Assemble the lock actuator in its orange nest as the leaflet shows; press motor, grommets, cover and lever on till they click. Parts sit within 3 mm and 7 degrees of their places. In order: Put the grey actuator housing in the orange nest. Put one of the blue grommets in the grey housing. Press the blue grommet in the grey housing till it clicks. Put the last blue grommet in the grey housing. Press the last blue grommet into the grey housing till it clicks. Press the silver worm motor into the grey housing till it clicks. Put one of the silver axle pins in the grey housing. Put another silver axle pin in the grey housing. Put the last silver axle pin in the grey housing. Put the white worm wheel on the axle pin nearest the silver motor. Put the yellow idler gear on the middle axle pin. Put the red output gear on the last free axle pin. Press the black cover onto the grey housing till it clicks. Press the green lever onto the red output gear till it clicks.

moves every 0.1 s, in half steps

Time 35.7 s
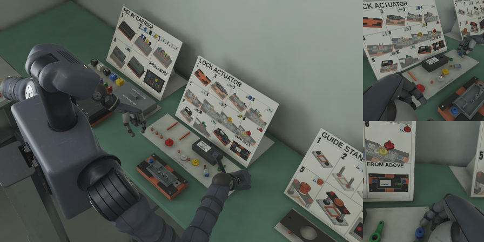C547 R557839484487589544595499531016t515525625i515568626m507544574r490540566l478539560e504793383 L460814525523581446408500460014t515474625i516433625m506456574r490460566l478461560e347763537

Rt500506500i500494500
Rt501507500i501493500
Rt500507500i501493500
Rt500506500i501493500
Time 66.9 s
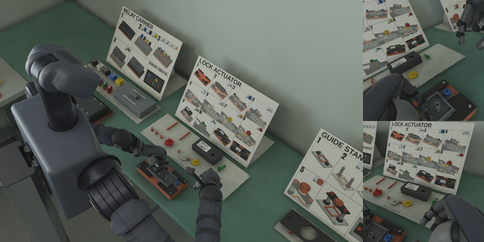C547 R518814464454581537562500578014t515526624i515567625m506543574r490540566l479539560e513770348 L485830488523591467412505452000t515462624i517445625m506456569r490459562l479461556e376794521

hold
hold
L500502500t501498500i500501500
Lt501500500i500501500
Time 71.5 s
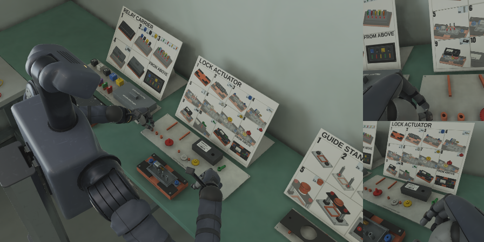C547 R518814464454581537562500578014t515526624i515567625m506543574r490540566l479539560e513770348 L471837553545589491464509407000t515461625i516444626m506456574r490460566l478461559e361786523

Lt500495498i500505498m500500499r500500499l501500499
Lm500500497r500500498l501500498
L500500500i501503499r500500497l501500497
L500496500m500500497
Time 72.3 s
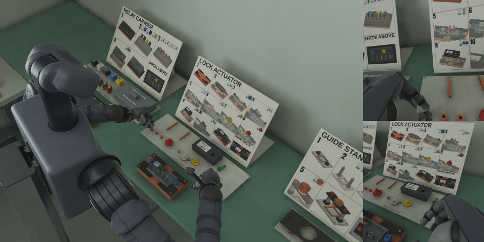C547 R518814464454581537562500578014t515526624i515567625m506543574r490540566l479539560e513770348 L471835553545589491464509407000t515461625i516445625m506456569r490459562l479460556e361786524

L500480497
L502468489e498490514
L509466464499506501500e500492511
L520472431499516501500e504502501
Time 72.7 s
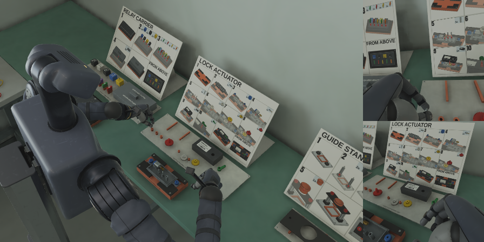C547 R518814464454581537562500578014t515526624i515567625m506543574r490540566l479539560e513770348 L472829550545589490462509408000t515461625i516445625m506456569r490459562l479460556e360784526

L527480407500526500500e507508496
L526486399500530500500e508508497
L526488399500532500500
L528488400500534500500
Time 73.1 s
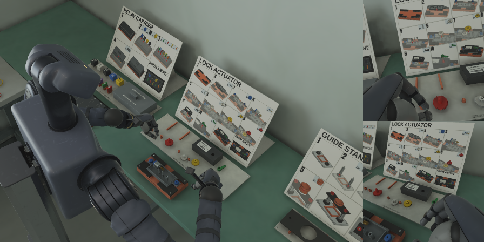C547 R518814464454581537562500578014t515526624i515567625m506543574r490540566l479539560e513770348 L478826528541589482444509418000t515461625i516445625m506456569r490459562l479460556e363786525

L529488399499534499500
L528490397499534499500t502496498r500500499
L528490397500534500500e537518499
L528488400500534500500e544518500
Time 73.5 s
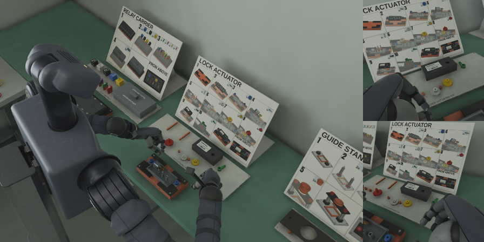C547 R518814464454581537562500578014t515526624i515567625m506543574r490540566l479539560e513770348 L484823505535589472425509435000t516461624i516445625m506456569r490459561l479460556e370791524

L527490402500532500500e545522493
L525496406499528499500e545524484
L519508427499518499500e533520479
L510522460500508500500
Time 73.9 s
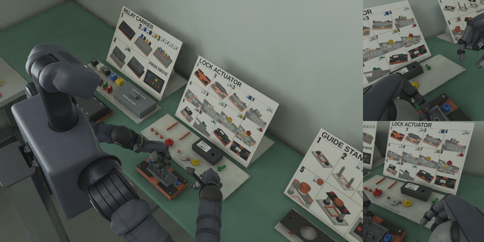C547 R518814464454581537562500579014t515526624i515567625m506543574r490540566l479539560e513770348 L489823486530589465413510451000t516461624i516445625m506456569r490459561l479460556e379795520

L504522484
hold
L500502500
hold
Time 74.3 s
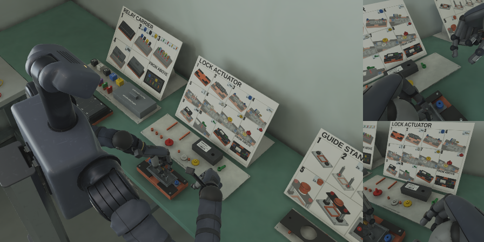C547 R518814464454581537562500578014t515526624i515567625m506543574r490540566l479539560e513770348 L489826483529589465413510452000t516461624i516445625m506456569r490459561l479460556e379796519

hold
L497502500497500497500
L494504500495500490500t500495499
L493504502495500487500
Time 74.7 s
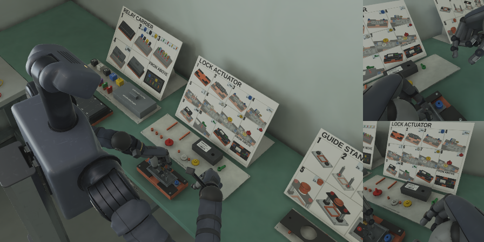C547 R518814464454581537562500578014t515526624i515567625m506543574r490540566l479539560e513770348 L489826483533587463413512451000t516461624i516445625m506456569r490459561l479460556e377796518

L496504502
L500506500
L501506499
L501506499
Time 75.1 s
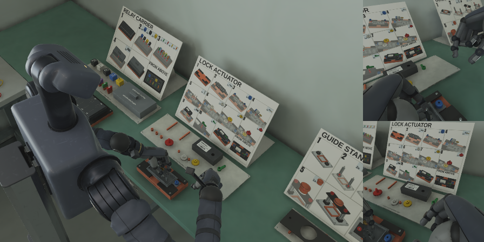C547 R518814464454581537562500578014t515526624i515567625m506543574r490540566l479539560e513770348 L489827483535586462414514451000t515461624i516445625m506456569r490459561l479460556e375795518

L500508500
L497508500
hold
L500500500
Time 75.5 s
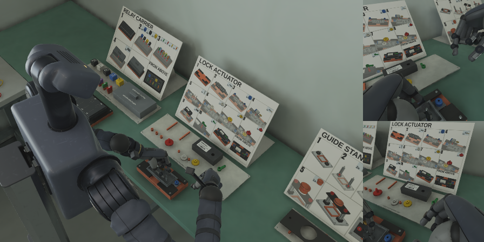C547 R518814464454581537562500578014t515526624i515567625m506543574r490540566l479539560e513770348 L488829483535586462414514451000t515461624i516445625m506456569r490459561l479460556e375796518

hold
hold
Rt500499500i499502500
Rt500491502i499511502
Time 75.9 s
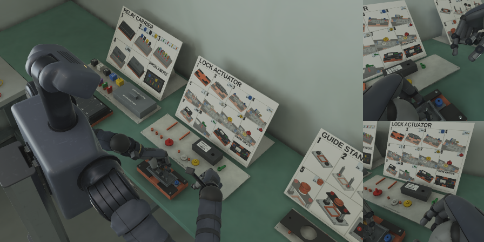C547 R518814464454581537562500578016t514525624i515569625m506543574r490540566l479539560e513770348 L489829483535586463414514451000t515461624i516445625m506456569r490459561l479460556e375796518

Rt500478502i499525502
Rt500468499i500531498
Rt501472497i501525496
Rt501483497
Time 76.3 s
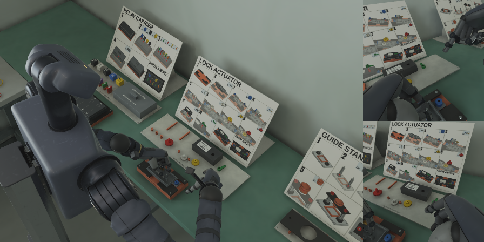C547 R518814464454581537562500578066t515492624i515601625m506543574r490540566l479539560e513770348 L489828483535586463414514451000t515461624i516445625m506456569r490459561l479460556e375796518

hold
hold
hold
R497502509t500507501i500492502 Lt500498500i500502500
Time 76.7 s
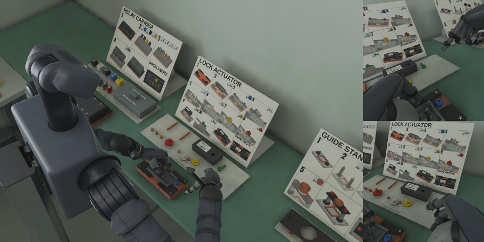C547 R518814464454581537562500578071t515489623i515605624m506543574r490540566l479539560e513770348 L489828483535586463414514451000t515461624i516445625m506456569r490459561l479460556e375796517

R496506519499498499500t500511501i500489502 L500502500t499500500i500501500
R495508523497496497500t500513501i500488501 Lt500501500i500499500
R494508524497496497500t500511496i500489494 Lt501503500i500497500
R492510529497496497500t500511490i500490490 Lt501504500i500496500
